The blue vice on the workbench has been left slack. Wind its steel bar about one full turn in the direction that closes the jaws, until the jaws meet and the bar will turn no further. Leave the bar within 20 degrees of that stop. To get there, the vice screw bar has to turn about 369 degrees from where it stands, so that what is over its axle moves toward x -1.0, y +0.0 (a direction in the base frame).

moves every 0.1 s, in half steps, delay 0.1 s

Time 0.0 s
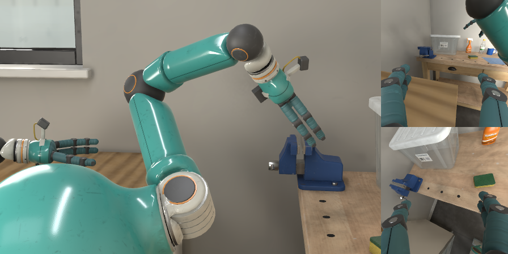C512 R558565572555574539524530408126t500425646i512574647m488574647e473551593 L437593616599507512511502401126t500575645i512426647m488426647e333646596

hold
R500500502
R503502506496498501500
R508504515488496502500e498504502
R514506528480496503500e494506503
R518506542474492502500e493510505
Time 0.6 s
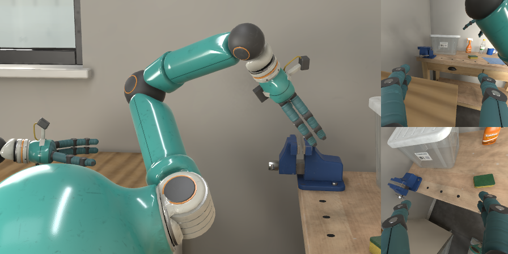C512 R559565574554577535526525407126t500425646i512574647m488574647e472552594 L438593616599507511511502401126t500575645i512426647m488426647e333646596

R522510555470490501500e493512505
R523514571465486499500e487516506
R522518590461482498500e487516506
R520526606459478494500e487520508
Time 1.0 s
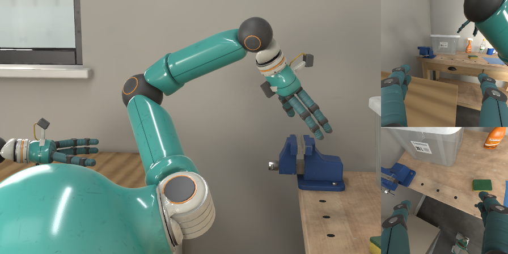C512 R564568587551584520534502406126t500425646i512574647m488574647e471555595 L438593616599507511511502401126t500575645i512426647m488426647e333646596

R513534624458474492500e485522508
R501542639462468490500e485524508
R488550649466464487500e483524507
R471558656470462486500e481526505
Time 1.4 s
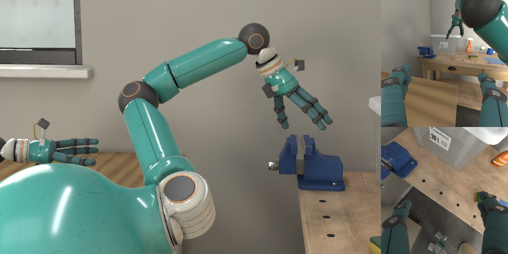C512 R566577614553585505552472419126t500425646i512574647m488574647e468560597 L438593616599507512511502401126t500575645i512426647m488426647e333647596

R453566659476460487500e480522503
R438572655482458489500e480522503
R424572643487458492500e482524505
R416570628491460493500e482522503
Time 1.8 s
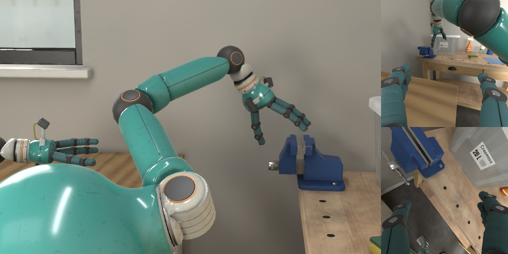C512 R555591648559581507569454445126t500425646i512574647m488574647e464565598 L438593616599507512511502401126t500575645i512426647m488426647e333646596

R415564610495464497500e484518500
R420554587498470498500e488514502
R431544567498476500500e490510498
R450532546500482500500e492508499
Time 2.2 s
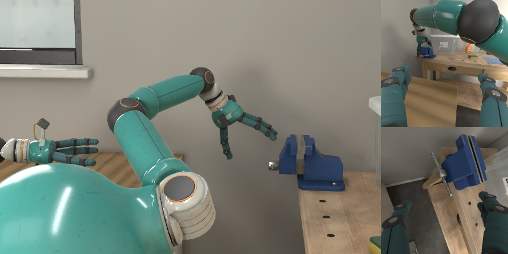C512 R537605671558580518579450466126t500425646i512574647m488574647e461569599 L438593616599507511511502401126t500575645i512426647m488426647e333646596

R472518527500490500500e496504499
R487508510
hold
hold
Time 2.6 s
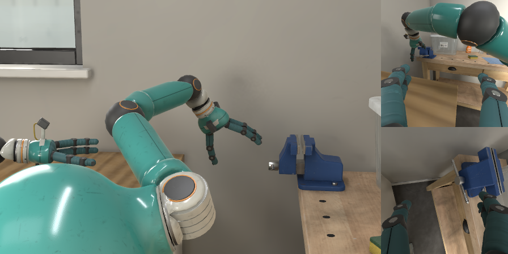C512 R532608676557580521581450471126t500425646i512574647m488574647e461570599 L438593616599507511511502401126t500575645i512426647m488426647e333646596

hold
R528526496
R556554496
R562564499
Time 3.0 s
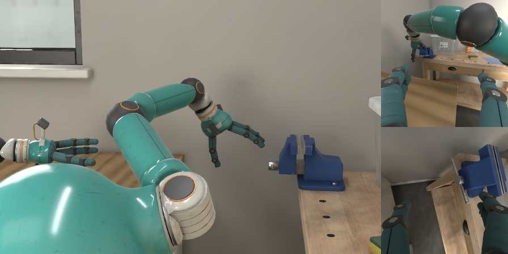C512 R538614675557580521581450471126t500425646i512574647m488574647e463571600 L437593616599507511511502401126t500575645i512426647m488426647e333646596

R551558502
R530552498
R513552492498500500500
R503558493494500501500
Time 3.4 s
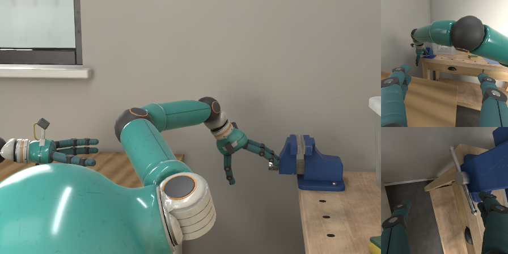C512 R545626675557580521581450471126t500425646i512574647m488574646e465576603 L438593616599507511511502401126t500575645i512426647m488426647e333646596

R500566498
R500568510500500502500m500496502
R501564522508500501500m500494503
R502556542518498499500m500493503
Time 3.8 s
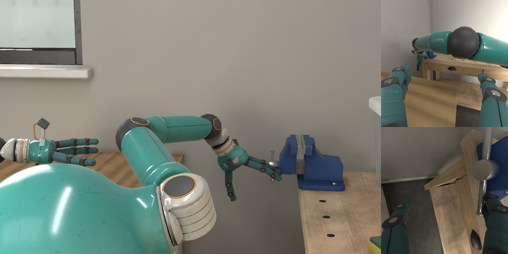C512 R546638676557579521581449470126t500425646i512580644m488578645e466583605 L437593616599507511511502401126t500575645i512426647m488426647e333646596

R505550560524498500500i500493503m500492503
R505536572530498499500i500489505
R504520582534496497500i500486506m500495502
R505500586534494495500i500484507m500501500
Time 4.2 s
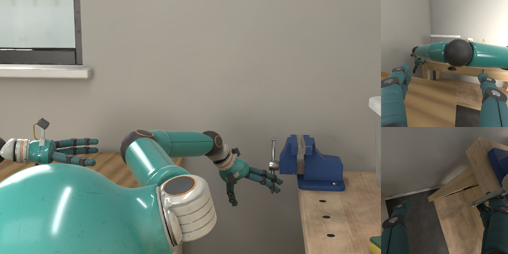C512 R548645689559572537579455459126t500425645i512583642m488571648e469591608 L437593616599507512511502401126t500575645i512426647m488426647e333646596

R505480586532494495500i500482508m500503499
R504456580530494496500i500483507
R504438564524496496500i500488504
R506424542516496498500i500496501
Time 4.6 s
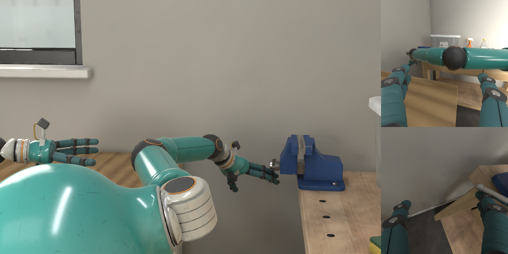C512 R550638705561560552579463451126t500425646i512563650m488573647e476595610 L438593616599507512511502401126t500575645i512426647m488426647e333646596

R505420519508498497500i500502500
R506418497500498498500i500508498
R503422477490498500500i500512497
R504430457480498501500i500513496
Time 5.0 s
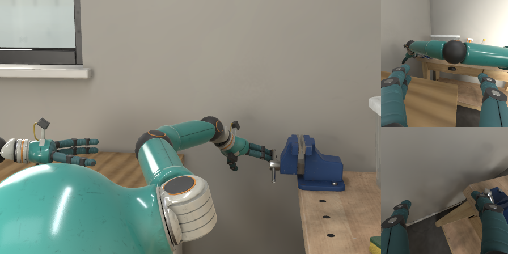C512 R549623706560560553579463451123t500425646i512563651m488567649e476587609 L437593617599507511511502401126t500575645i512426647m488426647e333646596

R504444443474500502500i500512495m500509496
R503462427468500503500i500511495m500513495
R503484415464500503500i500511495m500516494e479450479
R500506407462502504500i500505498m500521492
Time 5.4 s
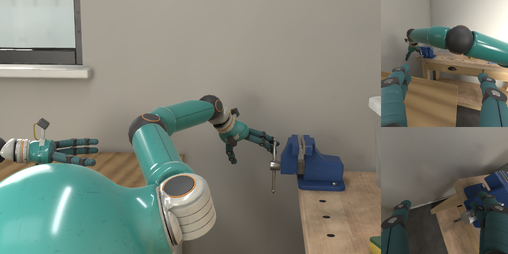C512 R547616692558571540581456461125t500425646i512576646m488559651e472576606 L437593617599507511511502401126t500575645i512426647m488426647e333647596

R500526407464504503500i500499500m500525490
R501546423470504504500i500497501m500523490
R495552452478502503500
R496548476486502502500m500504498
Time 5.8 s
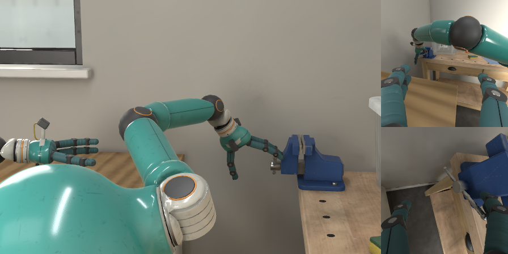C512 R547623677557579524582450470126t500425645i512575646m488586640e467575603 L438593616599507511511502401126t500575645i512426647m488426647e333647596

R500542488492502501500i500499501m500498502
R503536493m500493504
R504524499i500499501m500489506
R504516499m500489506
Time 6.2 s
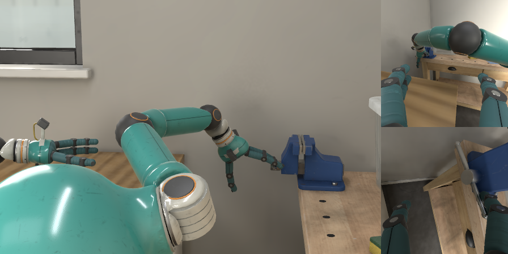C512 R546629675558579521581448472126t500425645i512575646m488584642e466578604 L437593616599507511511502401126t500575645i512426647m488426647e333647596

Ri500498501m500489505
Ri500498501m500489505
R504506501m500490504
Rm500490504
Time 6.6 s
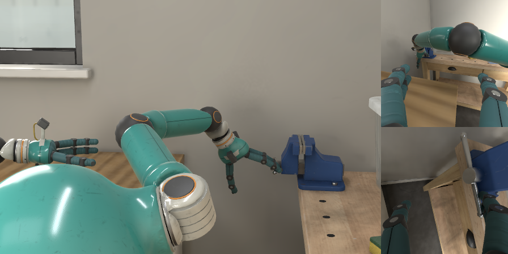C512 R546629675558579520581448472126t500425646i512573647m488578645e466578604 L437593616599507511511502401126t500575645i512426647m488426647e333647596

R502504502m500490504
R498488498m500490504
R493466497i500501499m500490504
R475442494m500491503
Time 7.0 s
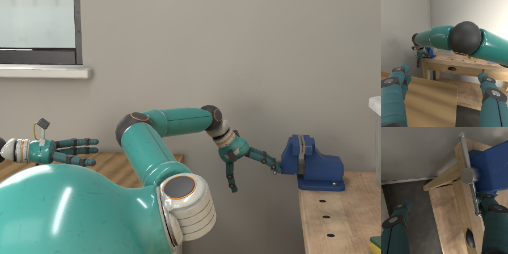C512 R546626675557580520581449472126t500425646i512572647m488571648e466577603 L438593616599507511511502401126t500575645i512426647m488426647e333647597

R457430486500500502500m500496501
R444432478m500504499
R438438475i500501500m500506498
R433440472m500506498
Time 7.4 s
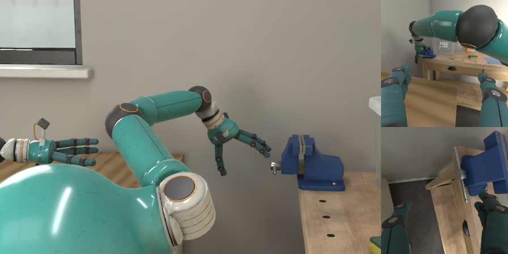C512 R535612671556580521582450472126t500425646i512574647m488571648e458570597 L438593616599507511511502401126t500575645i512426647m488426647e333647597

R433442470
R441450472
R452460479
R472476488
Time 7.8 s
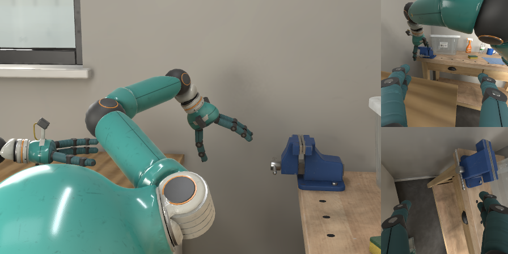C512 R522601665556580521582450472126t500425645i512574647m488574647e449567590 L438593616599507511511502401126t500575645i512426647m488426647e333647597

hold
R500500500
hold
R500500500
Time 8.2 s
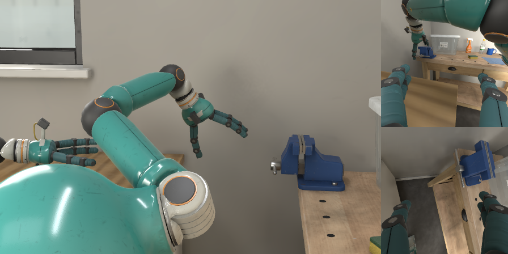C512 R520600664556580520582450472126t500425645i512574647m488574647e449566589 L438593616599507511511502401126t500575645i512426647m488426647e333647596

hold
hold
hold
hold
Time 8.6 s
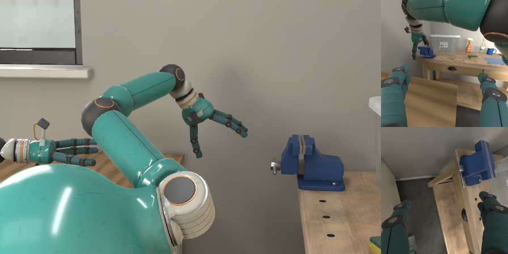C512 R520600664556580520582450472126t500425645i512574647m488574647e449566589 L438593616599507511511502401126t500575645i512426647m488426647e333647597

hold
hold
hold
hold
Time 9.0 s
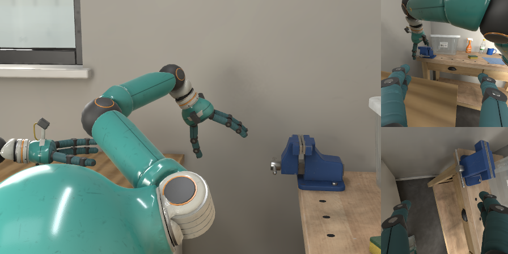C512 R520600664556580520582450472126t500425645i512574647m488574647e449566589 L438593616599507511511502401126t500575645i512426647m488426647e333647597

done
